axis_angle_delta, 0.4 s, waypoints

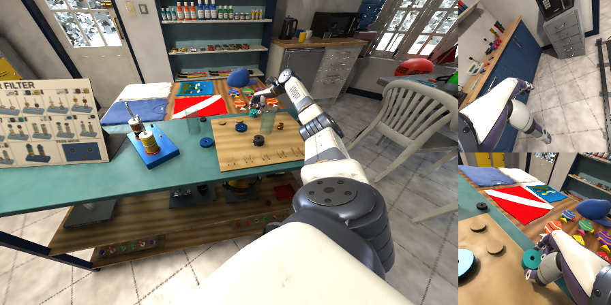R 561 -661 34, 5 36 -93, 99 -14 0, 25, tips 15 19 124, 16 74 126, 6 44 69, -10 40 61, -21 40 55. L 100 731 205, 0 0 -100, 12 -99 0, 96, tips 15 12 123, 21 -106 124, 4 -106 125, -13 -107 122, -28 -104 102. Base. Head -43 44. Camera 110 -56 446, 53 -49 -69, -68 -73 0

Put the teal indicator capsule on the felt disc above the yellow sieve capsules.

right position: 0.5 2.7 3.4; gripper: 1.0; thumb: 0.1 1.4 -0.2; index: 0.1 -1.4 -0.2; middle: 0.0 0.0 -0.4; ring: 0.0 0.1 -0.3; little: 0.0 0.0 -0.2
